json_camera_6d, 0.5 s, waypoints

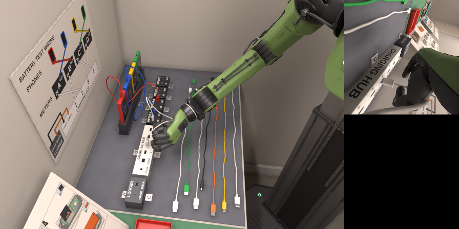R -73 77 954, -93 18 31, -5 78 -62, 12, tips 17 28 106, 17 67 108, 6 44 74, -10 40 66. Base. Camera 824, 0 -69 -73
{"arm": {"position": [-0.073, 0.077, 0.954], "rotation": [0.354, 0.599, 0.719, -0.054, 0.780, -0.623], "gripper": 0.012, "thumb": [0.017, 0.028, 0.106], "index": [0.017, 0.067, 0.108], "middle": [0.006, 0.044, 0.074], "ring": [-0.010, 0.040, 0.066]}, "base": [0.000, 0.000, 0.000]}

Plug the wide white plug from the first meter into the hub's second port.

{"arm": {"position": [-0.090, 0.082, 0.958], "rotation": [0.351, 0.597, 0.721, -0.087, 0.788, -0.610], "gripper": 0.012, "thumb": [0.017, 0.028, 0.106], "index": [0.017, 0.066, 0.108], "middle": [0.006, 0.044, 0.074], "ring": [-0.010, 0.040, 0.066]}, "base": [0.000, 0.000, 0.000]}
